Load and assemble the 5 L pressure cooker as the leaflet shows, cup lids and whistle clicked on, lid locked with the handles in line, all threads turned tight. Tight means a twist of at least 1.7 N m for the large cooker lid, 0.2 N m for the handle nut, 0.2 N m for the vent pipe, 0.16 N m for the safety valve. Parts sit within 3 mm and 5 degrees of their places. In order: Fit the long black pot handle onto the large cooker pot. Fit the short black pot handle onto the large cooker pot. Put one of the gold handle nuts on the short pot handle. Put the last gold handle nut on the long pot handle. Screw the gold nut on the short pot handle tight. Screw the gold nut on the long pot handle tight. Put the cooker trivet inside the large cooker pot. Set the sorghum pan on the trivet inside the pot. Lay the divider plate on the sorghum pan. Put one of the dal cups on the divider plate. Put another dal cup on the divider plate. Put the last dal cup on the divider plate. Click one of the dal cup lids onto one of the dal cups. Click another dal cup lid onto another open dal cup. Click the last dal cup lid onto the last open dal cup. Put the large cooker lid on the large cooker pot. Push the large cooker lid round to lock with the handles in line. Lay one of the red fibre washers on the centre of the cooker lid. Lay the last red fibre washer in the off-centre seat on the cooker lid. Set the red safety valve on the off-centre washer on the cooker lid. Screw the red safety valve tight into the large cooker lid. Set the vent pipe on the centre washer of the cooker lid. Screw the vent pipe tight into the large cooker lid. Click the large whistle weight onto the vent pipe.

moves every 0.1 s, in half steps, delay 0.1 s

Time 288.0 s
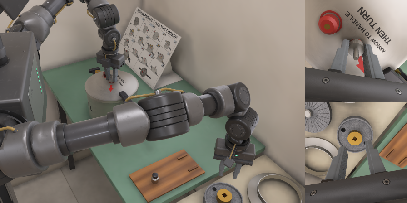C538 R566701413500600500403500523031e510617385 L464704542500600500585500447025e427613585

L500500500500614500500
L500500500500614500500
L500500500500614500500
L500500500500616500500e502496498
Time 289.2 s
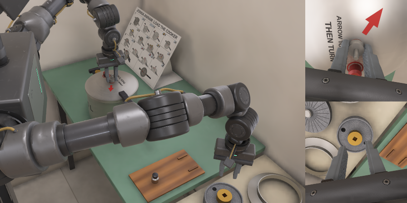C538 R566701413500600500403500523031e510617385 L464704542500600500403500474025e427614586

L500500500500594500500
L500500500500570500510
L500500500500540500508
hold
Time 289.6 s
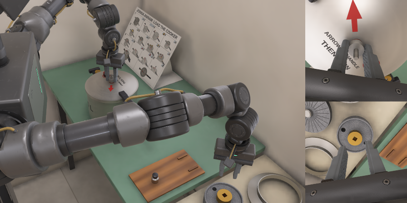C538 R566701413500600500403500523031e510617385 L464704542500600500405500532032e427614586

hold
L500500500500496500500
L500500500500478500500
L500500500500456500500
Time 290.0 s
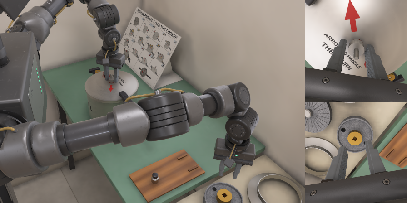C538 R566701413500600500403500523031e510617385 L464704542500600500405500530033e427615586

L500500498500424500500e502492498
L498500498500400500500
L500498500502388500500
L500498500500388500500
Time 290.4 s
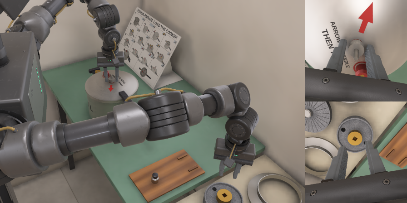C538 R566701413500600500403500523031e510617385 L464704542500600500402500480033e427614585

L500500500500386500500
L500500500500386500500e500496500
L500500500500384500500
L500500500500384500500
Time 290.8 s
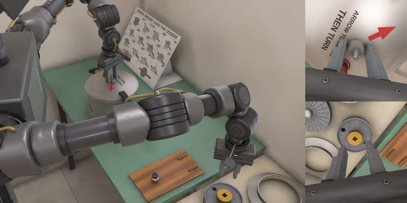C538 R566701413500600500403500523031e510617385 L464704542500600500451500413033e428614585

L498500498500384500500e500498498
L500500500502386500500
L500498500502386500500
L500500500500384500500
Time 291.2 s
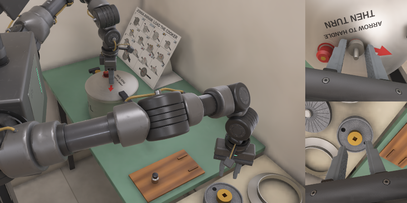C538 R566701413500600500403500523031e510617385 L464704542500600500517500401033e428614585

L500500498500384500500e498496502
L500500500500384500500
L500498500500386500500
L498500500500386500500e500498498
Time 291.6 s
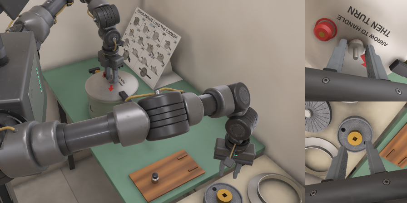C538 R566701413500600500403500523031e510617385 L464704542500600500581500442033e428614585

L500500500500386500500
L500500500502386500500
L500500500500386500500
L500500498500384500500e502496498
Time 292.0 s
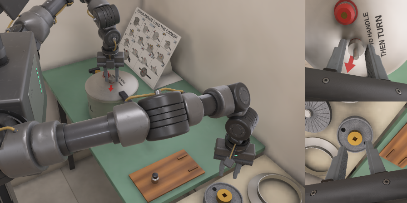C538 R566701413500600500403500523031e510617385 L464704542500600500599500514033e428614585

L500500500500384500500
L500498500500386500500
L498500500500384500500
L500500500500388500500e502496498
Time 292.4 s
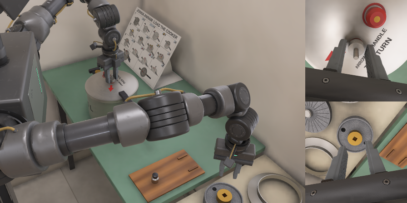C538 R566701413500600500403500523031e510617385 L464704542500600500560500580033e428613585

L500500500500408500500
L500498500500432500500
L498500498500460500500
hold
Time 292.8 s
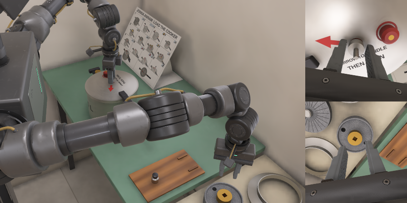C538 R566701413500600500403500523031e510617385 L464704542500600500505500600033e427613585

hold
L500500500500500500487
hold
hold
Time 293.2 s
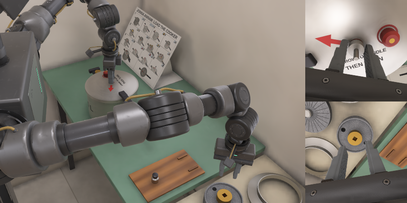C538 R566701413500600500403500523031e510617385 L464704542500600500503500600025e427613585

hold
hold
L500498500500502500494
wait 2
L500498500500520500500
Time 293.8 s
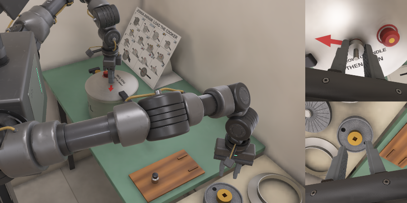C538 R566701413500600500403500523031e510617385 L464704542500600500504500600025e427613585

L500498500500546500500
L500500500500578500500e502496498
L500500498500600500500
L500500498500610500500
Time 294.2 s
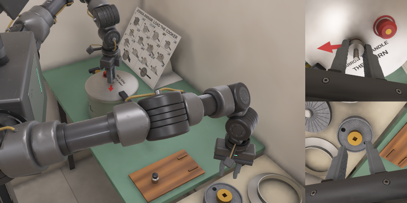C538 R566701413500600500403500523031e510617385 L464704542500600500547500588025e428613585

L500500498500614500500
L500500498500614500500e502500498
L500500498500616500500
L500500498500616500500
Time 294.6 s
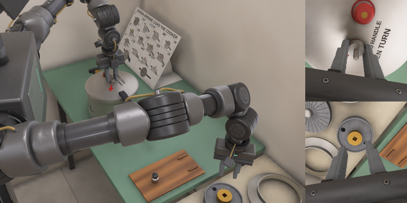C538 R566701413500600500403500523031e510617385 L464704542500600500592500539025e428614585

L500500498500616500500e500498500
L500500498500616500500
L500500498500614500500
L500500498500614500500
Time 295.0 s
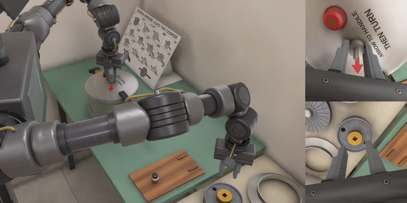C538 R566701413500600500403500523031e510617385 L464704542500600500593500464025e428613585

L500500498500614500500e502498498
L500500498500616502500
L500500498500616502500
L500500498500616500500
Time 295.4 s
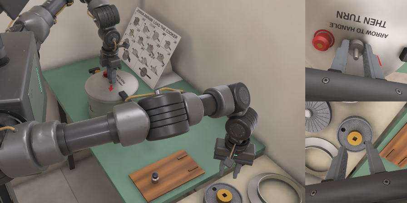C538 R566701413500600500403500523031e510617385 L464704542500600500541500409025e428613585

L500500498500614500500e500500500
L500500498500614500500
L500500498500616500500
L500500500500614500500e498496500
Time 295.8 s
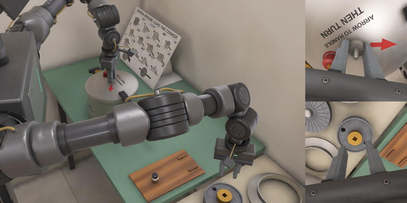C538 R566701413500600500403500523031e510617385 L464704542500600500457500410025e428614585

L500500500500614500500
L500500500500616500500
L500500500500614502500
L500500500500614502500e502500500
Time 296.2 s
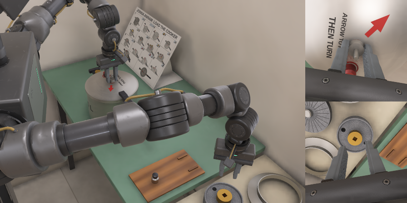C538 R566701413500600500403500523031e510617385 L464704542500600500410500457025e428614585

L500500500500612502500
L500500500500594500500
L500500500500570500510
L500500500500540500508
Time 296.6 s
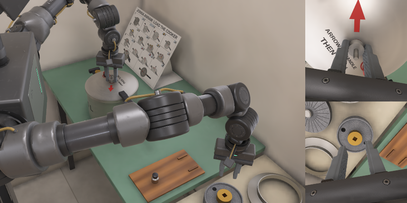C538 R566701413500600500403500523031e510617385 L464704542500600500404500528025e428615586

hold
hold
L500500500500496500500
L498500500500478500500e500490498
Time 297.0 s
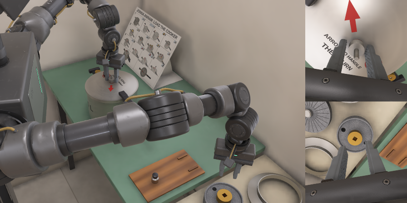C538 R566701413500600500403500523031e510617385 L464704542500600500406500535033e428615586

L498500500500454500500
L500498498500424500500
L500498498500402500500
L500500500500388500500
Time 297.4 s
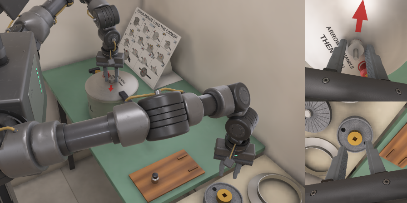C538 R566701413500600500403500523031e510617385 L464704542500600500400500499033e428614585

L500500500500386500500e500498500
L500500500500386500500
L500498500500384500500
L500500500500386500500e498498500
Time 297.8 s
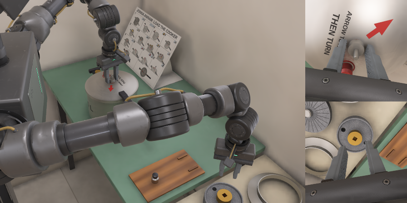C538 R566701413500600500403500523031e510617385 L464704542500600500436500424033e428614586

L500500500500384500500
L500500500502386500500
L500500498502384500500e500498502
L500500498502384498500
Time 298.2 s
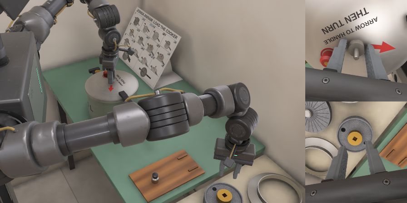C538 R566701413500600500403500523031e510617385 L464704542499600500507500400033e428614585

L500498500500384498500
L500498500500386500500e498496500
L500500500500386500500
L500500500500386500500
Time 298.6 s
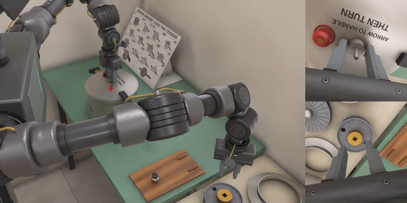C538 R566701413500600500403500523031e510617385 L464704542500600500568500427033e427614586

L500500500500386500500e500498500
L500500500500384500500
L500500500500386500500
L498500498500384500500e502498498
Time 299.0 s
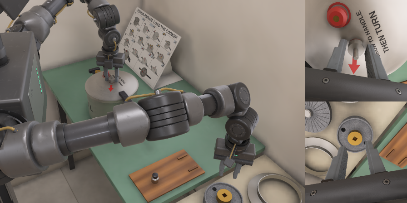C538 R566701413500600500403500523031e510617385 L464704542500600500600500495033e428614585

L500500498500384500500
L500500500500384500500
L500500500500386500500e498496500
L500498500500386500500
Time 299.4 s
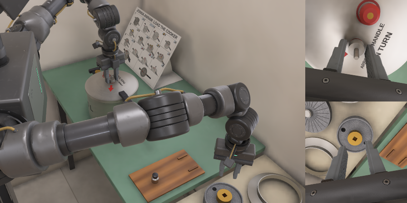C538 R566701413500600500403500523031e510617385 L464704542500600500568500573033e428614585

L500498500500388500500
L498500500500406500500
L498500500500430500500
L500500500500462500500
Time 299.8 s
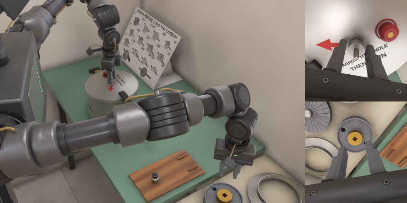C538 R566701413500600500403500523031e510617385 L464704542500600500511500599033e427614585

L500500500500484500500
hold
L500500498500500500487
hold
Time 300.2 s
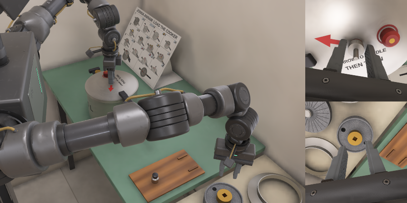C538 R566701413500600500403500523031e510617385 L464704542500600500504500600030e427614585

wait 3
L500500500500500500494
hold
hold
L500500500500522500500
L500500500500546500500e502494498
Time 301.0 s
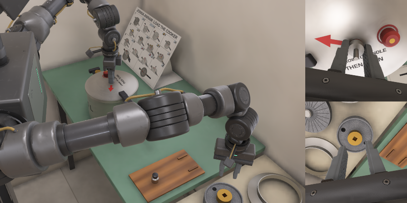C538 R566701413500600500403500523031e510617385 L464704542500600500504500600025e428614585

L500500498500578500500
L500500498500600500500
L500500498500612500500
L500500498500614500500e502500498
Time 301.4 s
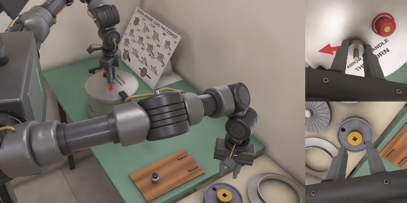C538 R566701413500600500403500523031e510617385 L464704542500600500548500588025e428614585

L500500498500616500500
L500500498500614500500
L500500498500614500500e502498498
L500500498500614500500
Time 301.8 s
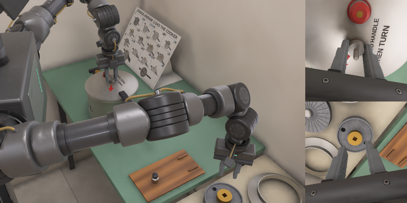C538 R566701413500600500403500523031e510617385 L464704542500600500598500521025e428614585

L500500498500616500500
L500500498500614500500
L500500498500614500500e502498498
L500500498500614502500
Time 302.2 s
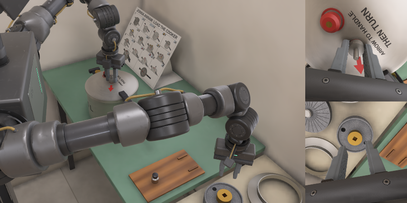C538 R566701413500600500403500523031e510617385 L464704542500600500585500447025e427614586

L500500498500616502500
L500500498500616500500
L500500498500616500500e500498500
L500500498500616500500
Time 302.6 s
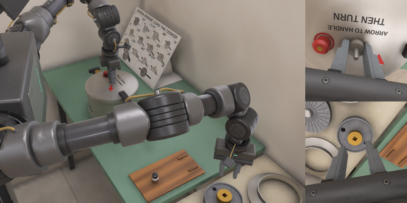C538 R566701413500600500403500523031e510617385 L464704542500600500533500405025e428614585

L500500498500616500500
L500500498500614500500e500500500
L500500500500614500500
L500500500500614500500
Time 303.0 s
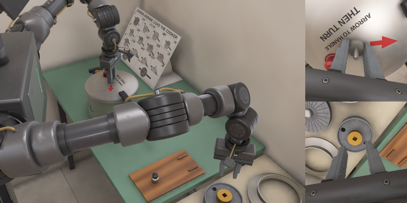C538 R566701413500600500403500523031e510617385 L464704542500600500457500410025e428614585

L500500500500616500500e498498500
L500500500500616502500
L500500500500614502500
L500500500500610502500
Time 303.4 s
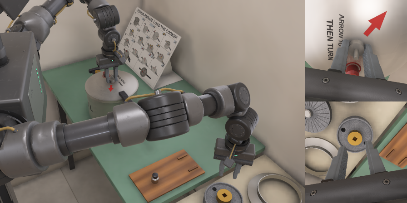C538 R566701413500600500403500523031e510617385 L464704542500600500403500475025e428614585

L500500500500592500500
L500500500500570500510e500498500
L500500500500540500508
hold
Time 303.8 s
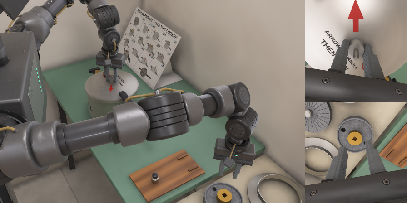C538 R566701413500600500403500523031e510617385 L464704542500600501405500531035e428614585

hold
L500500498500496500500
L500500498500478500500
L500500500500454500500
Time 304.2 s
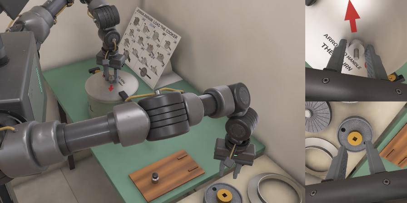C538 R566701413500600500403500523031e510617385 L464704542500600501406500534033e428614585

L500498500500422500500
L500498500500398500500e498496500
L498500500500384500500
L498500500500382500500
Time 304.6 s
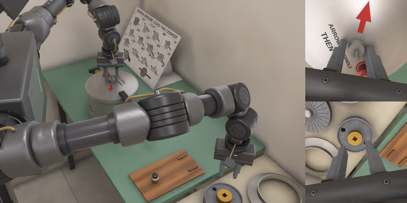C538 R566701413500600500403500523031e510617385 L464704542500600500401500488033e428614585

L500500500500382500500e500500500
L500500500500382500500
L500500500500380500500e500494498
L500500498500380498500
